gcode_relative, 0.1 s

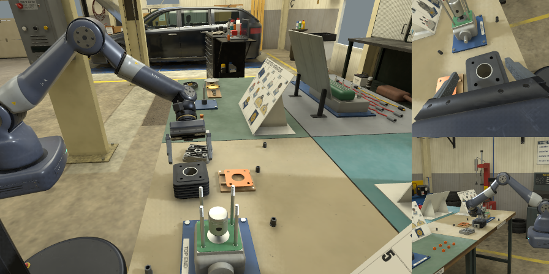R 596 -232 104, -14 -79 -60, -98 18 -1, 110. Base. Camera 460 -865 505, 25 85 -46, 95 -30 -3

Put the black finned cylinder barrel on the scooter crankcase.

G91 G1 X-1.7 Y-4.9 Z-5.0
